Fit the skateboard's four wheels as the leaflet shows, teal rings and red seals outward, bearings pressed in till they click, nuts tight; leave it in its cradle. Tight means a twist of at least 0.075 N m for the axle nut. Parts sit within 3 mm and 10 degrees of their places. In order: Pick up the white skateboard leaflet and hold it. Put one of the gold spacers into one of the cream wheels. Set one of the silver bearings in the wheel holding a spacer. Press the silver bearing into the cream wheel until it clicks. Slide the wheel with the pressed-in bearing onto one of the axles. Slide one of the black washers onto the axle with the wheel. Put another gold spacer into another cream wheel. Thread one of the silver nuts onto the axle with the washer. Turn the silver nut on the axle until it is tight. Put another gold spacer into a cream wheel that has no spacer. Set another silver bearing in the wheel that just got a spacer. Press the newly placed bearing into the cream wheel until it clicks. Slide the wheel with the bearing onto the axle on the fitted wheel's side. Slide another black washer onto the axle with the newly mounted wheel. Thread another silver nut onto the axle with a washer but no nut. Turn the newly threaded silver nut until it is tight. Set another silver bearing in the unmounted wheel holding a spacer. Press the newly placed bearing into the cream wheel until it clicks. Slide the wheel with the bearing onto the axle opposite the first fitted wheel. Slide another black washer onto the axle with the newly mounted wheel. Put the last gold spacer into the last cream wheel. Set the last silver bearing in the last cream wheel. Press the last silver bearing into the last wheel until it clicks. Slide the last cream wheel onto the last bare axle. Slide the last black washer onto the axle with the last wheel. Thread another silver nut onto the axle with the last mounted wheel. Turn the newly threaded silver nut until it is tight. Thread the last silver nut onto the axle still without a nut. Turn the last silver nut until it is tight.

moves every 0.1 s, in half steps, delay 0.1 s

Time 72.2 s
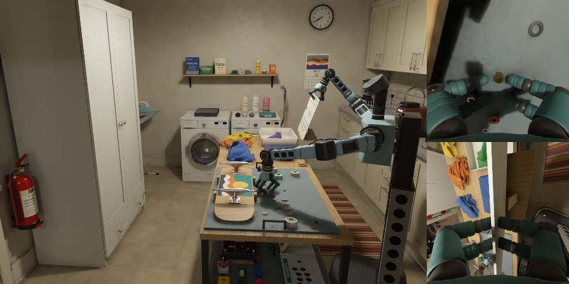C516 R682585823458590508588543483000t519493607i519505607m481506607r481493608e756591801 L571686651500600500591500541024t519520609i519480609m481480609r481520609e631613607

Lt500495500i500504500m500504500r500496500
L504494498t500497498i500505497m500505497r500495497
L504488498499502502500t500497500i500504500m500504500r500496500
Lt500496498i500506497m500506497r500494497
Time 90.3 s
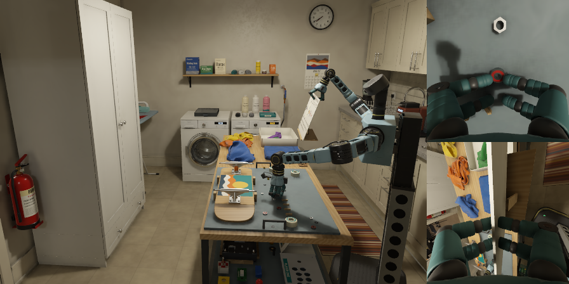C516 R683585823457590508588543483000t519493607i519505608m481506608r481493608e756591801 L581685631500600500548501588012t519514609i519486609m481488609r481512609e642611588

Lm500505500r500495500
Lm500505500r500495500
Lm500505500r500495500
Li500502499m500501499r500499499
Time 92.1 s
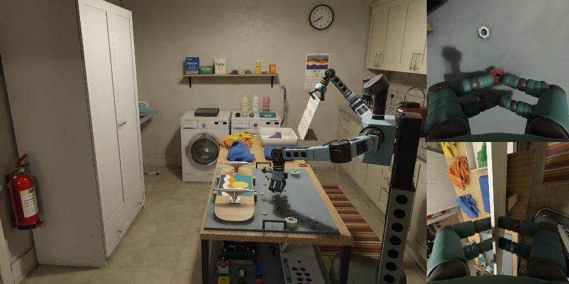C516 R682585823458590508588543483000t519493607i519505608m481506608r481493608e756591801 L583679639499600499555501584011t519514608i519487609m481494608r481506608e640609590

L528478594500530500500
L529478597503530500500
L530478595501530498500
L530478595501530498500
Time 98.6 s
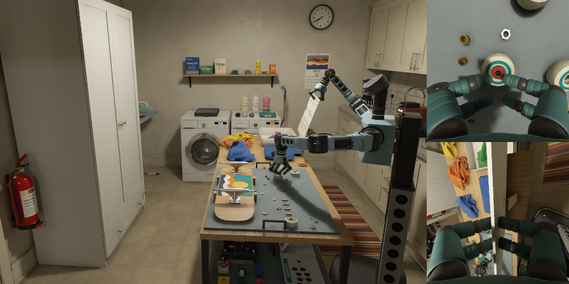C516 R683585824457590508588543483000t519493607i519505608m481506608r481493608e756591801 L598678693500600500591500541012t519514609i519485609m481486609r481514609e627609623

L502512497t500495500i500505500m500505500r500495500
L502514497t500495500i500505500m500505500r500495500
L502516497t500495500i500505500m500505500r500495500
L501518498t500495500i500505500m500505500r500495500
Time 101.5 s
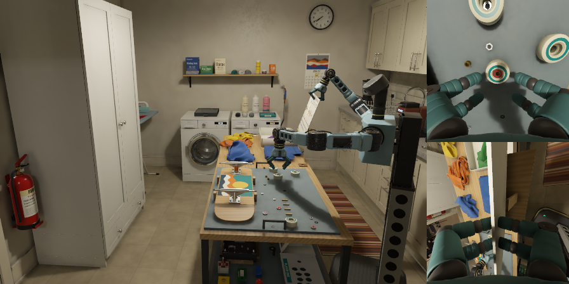C516 R683585824457590508588543483000t519493607i519505608m481506608r481493608e756591801 L596669697501600500599499489045t519531615i519470615m481469614r481531614e627607627

hold
L501518496
L501538496
L501562496499498502500
L500574497500498503500
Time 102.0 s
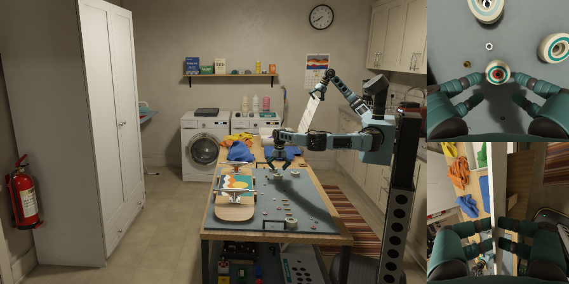C516 R683585824457590508588543483000t519493607i519505608m481506608r481493608e756591801 L596671697501600500599499489045t519531615i519470615m481469614r481531614e627608627

L501572498e501524508
L501558498
L502536497
hold
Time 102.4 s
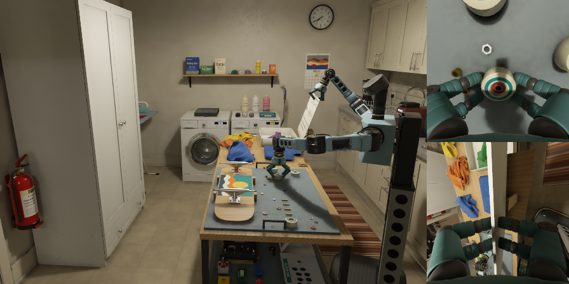C516 R682585824457590508588543483000t519493607i519505608m481506608r481493608e756591801 L596683697500600500600500490045t519531615i519470615m481469614r481531614e627612629

hold
hold
hold
Lt500496496i500504496m500504496r500496496
L501500498501502498500
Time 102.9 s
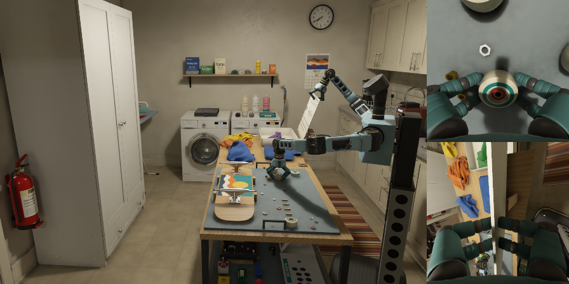C516 R683585824457590508588543483000t519493607i519505608m481506608r481493608e756591801 L596685697499600500600501490045t519531615i519470615m481469614r481531614e627613629

hold
Lt500501501i500499500m500503497r500497497
Lt500498499i500503499m500503499r500497499
Lt500494497i500509496m500508497r500492497
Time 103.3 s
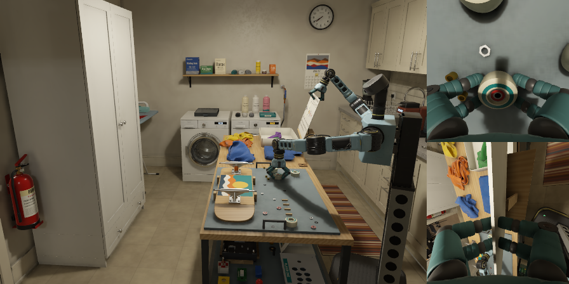C516 R682585824457590508588543483000t519493607i519505608m481506608r481493608e756591801 L596685697500600500599500489040t519528612i519472612m481474611r481526611e627613629

L502498497t500490495i500515493m500512495r500487495
L502494497t500490495i500515493m500514494r500486494
L502478497
L501460496503498500500
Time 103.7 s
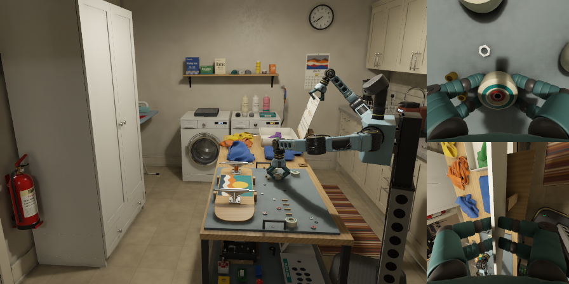C516 R682585824457590508588543483000t519493607i519505608m481506608r481493608e756591801 L596684697500600500599500489036t519526611i519474611m481475611r481525611e627613629

L498450496512496497500
L496454495521492495500
L495468494527490493500
L495480494530488492500
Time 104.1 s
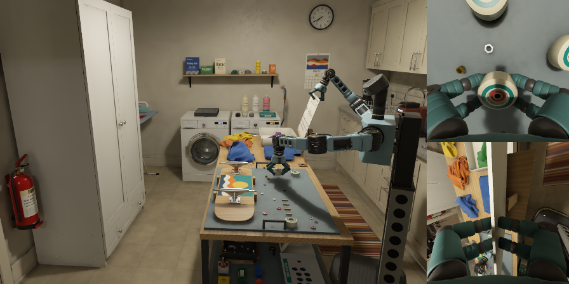C516 R683585824457590508588543483000t519493607i519505608m481506608r481493608e756591801 L595677697502600509600499493036t519526611i519474611m481475611r481525611e627611623

L495488494530488492500
L495492494530486492500
L495492494530486492500
L495492494530486492500
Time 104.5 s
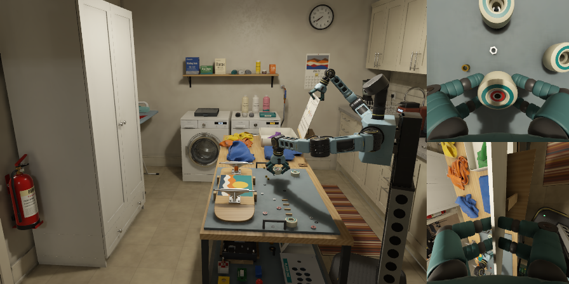C516 R682585824457590508588543483000t519493607i519505608m481506608r481493608e756591801 L594676697505597524600495499036t519526611i519474611m481475611r481525611e628612618

L494492495529486494500
L494492495529486494500
L495492496529484494500
L495492494529484494500
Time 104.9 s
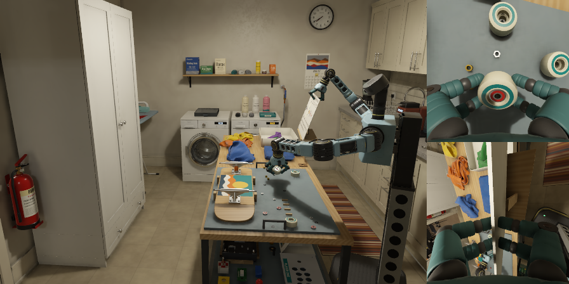C516 R682585823457590508588543483000t519493607i519505608m481506608r481493608e756591801 L593674697506591542599490507036t519526610i519474611m481475611r481525611e631615610

L495492494529484494500
L495492494529484494500
L494490495531484495500
L496492495529482494500
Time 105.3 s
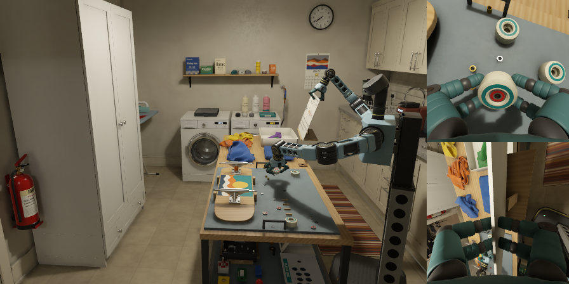C516 R682585823457590508588543483000t519493607i519505608m481506608r481493608e756591801 L592673697505583556598485514036t519526610i519474611m481475611r481525611e633617604

L496490495528482495500
L496492495528480495500
L494492495528480495500
L494492495528480495500
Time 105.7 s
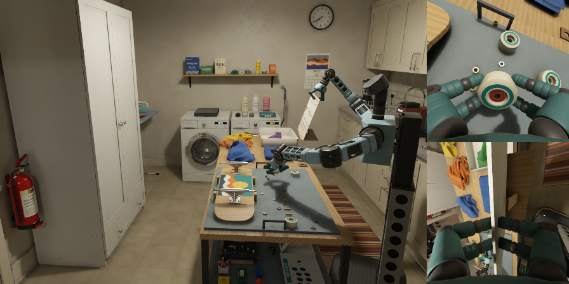C516 R682585823457590508588543483000t519493607i519505608m481506608r481493608e756591801 L591672697501574567596480521036t519526610i519474611m481475611r481525611e635618599

L494494495527480497500
L494494495527480497500
L495494496525478496500
L495492496524478498500
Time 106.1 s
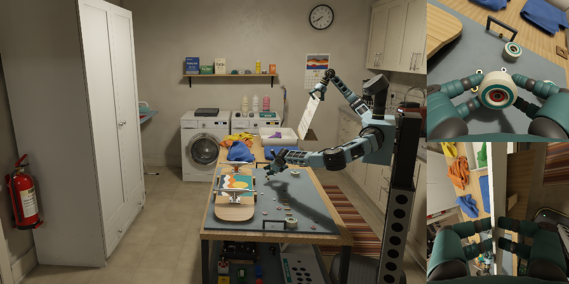C516 R682585823457590508588543483000t519493607i519505608m481506608r481493608e756591801 L589671697493562578592474529036t519526610i519474611m481475611r481525611e639620594

L492492497524478500500
L492492497525478503500
L492492497524476505500
L492492497523476506500
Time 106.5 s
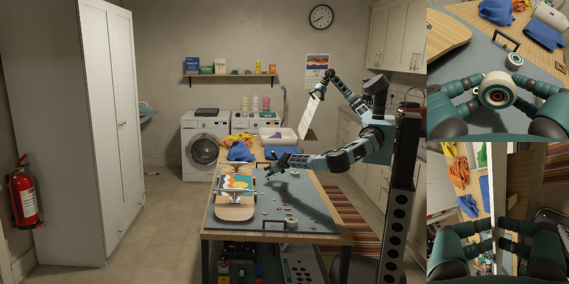C516 R682585823457590508588543483000t519493607i519505608m481506608r481493608e756591801 L588670697484552584588470536036t519526610i519474611m481475611r481525611e641621591

L492492497522476511500
L491492499521476512500
L491490499519476514500
L491490499519476514500
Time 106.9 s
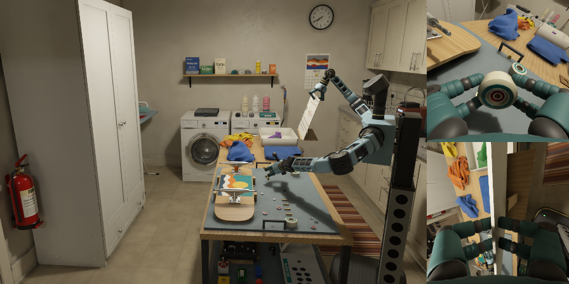C516 R682585823457590508588543483000t519493607i519505608m481506608r481493608e756591801 L585668697468540586584470545036t519526610i519474611m481475611r481525611e643623588

L491490499519476514500
L491492499519476514500
L491490499518474513500
L491490499519474511500
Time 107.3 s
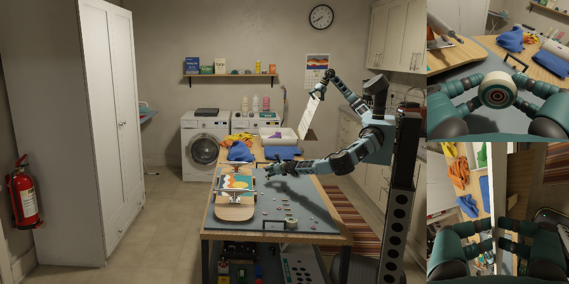C516 R682585823458590508588543483000t519493607i519505608m481506608r481493608e756591801 L583667697455529585580471552036t519526610i519474611m481475611r481525611e644623588

L491492499520474507500t500492497i500515492
L491494499519474504500
L491492499520474500500
L491492499521474498500
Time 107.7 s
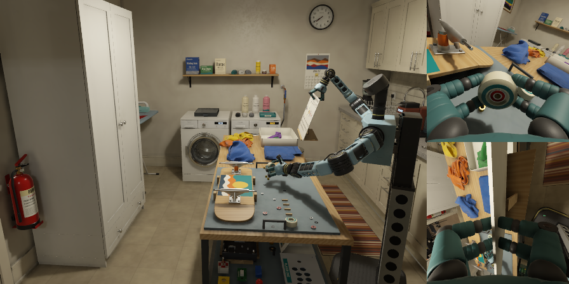C516 R682585823458590508588543483000t519493607i519505608m481506608r481493608e756591801 L581665697442518580573468560036t519526611i519474611m481475611r481525611e643624589

L493492500521474495500
L493492500521474495500
L493492500519472494500
L496492499519472494500
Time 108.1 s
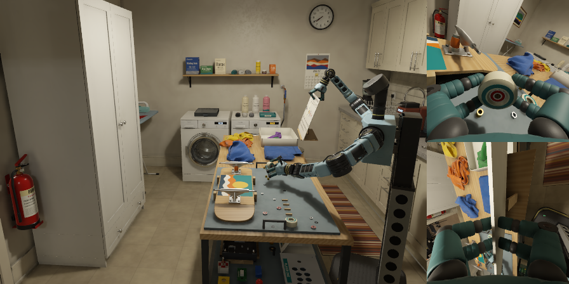C516 R682585823458590508588543483000t519493607i519505608m481506608r481493608e756591801 L579664697430510571561457566036t519526611i519474611m481475611r481525611e642627592

L496492499517472493500
L494492501517472493500
L493494500516472492500
L493494500515472493500
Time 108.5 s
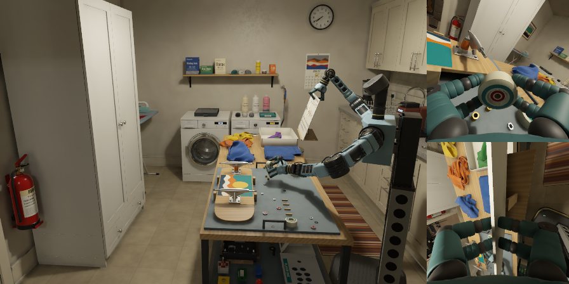C516 R682585823457590508588543483000t519493607i519505608m481506608r481493608e756591801 L578663697420507560549448570036t519526611i519474611m481475611r481525611e640629595

L493494500512470494500
L493494500511470495500
L492494501503468500500
L490496500495470504500
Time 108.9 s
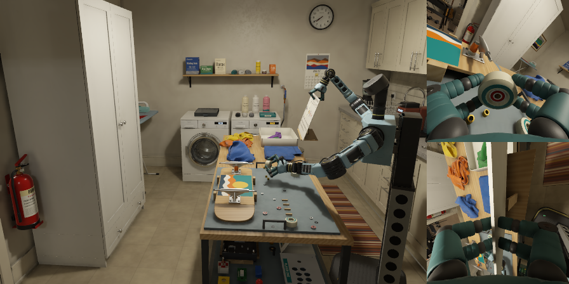C516 R682585823458590508588543483000t519493607i519505608m481506608r481493608e756591801 L576662697413506548537443573036t519526611i519474611m481475611r481525611e639632599

L490496500490470507500
L490496500486472509500
L493496500486472509500
L493496500486472509500
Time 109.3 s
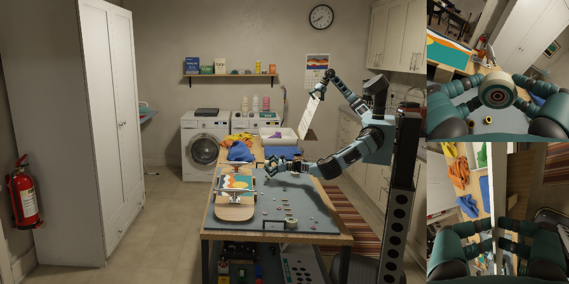C516 R682585824458590508588543483000t519493607i519505608m481506608r481493608e756591801 L574662697405505531525450583036t519526611i519474611m481475611r481525611e637636607

L492496501486472509500
L490496500484472508500
L493496500487476508500
L494496498488480506500
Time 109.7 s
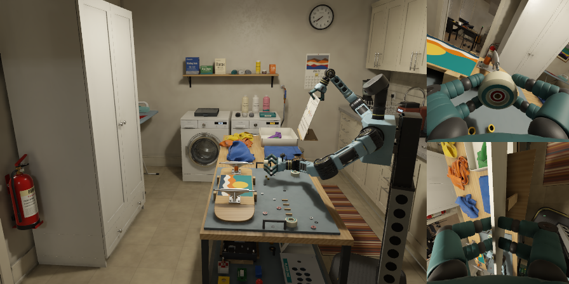C516 R682585824458590508588543483000t519493607i519505608m481506608r481493608e756591801 L572661697401502516514458590036t519526611i519474611m481475611r481525611e636638615

hold
L500498497
hold
hold
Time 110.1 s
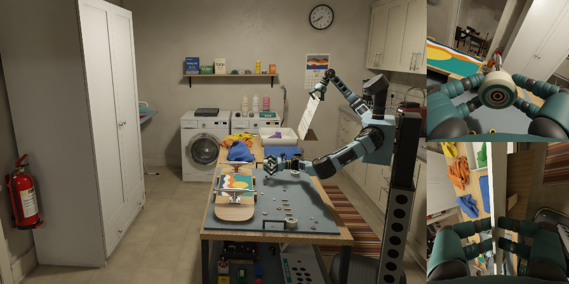C516 R683585824457590508588543483000t519493607i519505608m481506608r481493608e756591801 L572661697401500511510461592036t519526611i519474611m481475611r481525611e636639618

L488498499500498500500
L473498503
L456498506502498501500
L448498507502498501500
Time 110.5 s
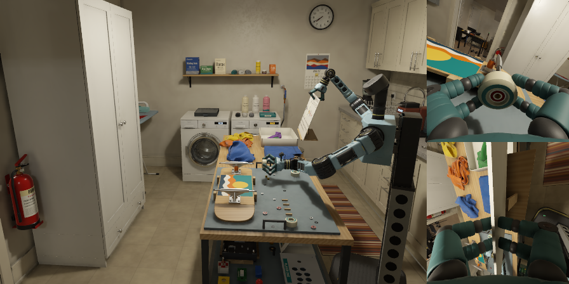C516 R683585824457590508588543483000t519493607i519505608m481506608r481493608e756591801 L569661698400500510509461592036t519526611i519474611m481475611r481525611e635639619

L452498505
L462496502
L477498501
hold
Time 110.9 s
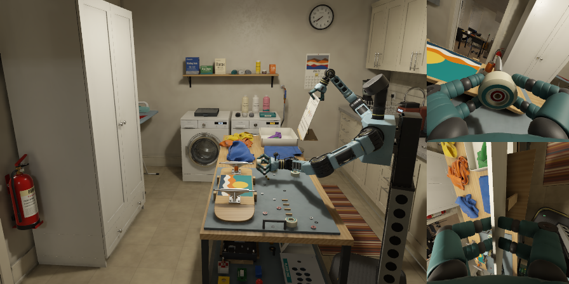C516 R682585824457590508588543483000t519493607i519505608m481506608r481493608e756591801 L561661699400500509509461592036t519526611i519474611m481475611r481525611e635639623

hold
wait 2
L500498497
L497496498498502499500
L495496496
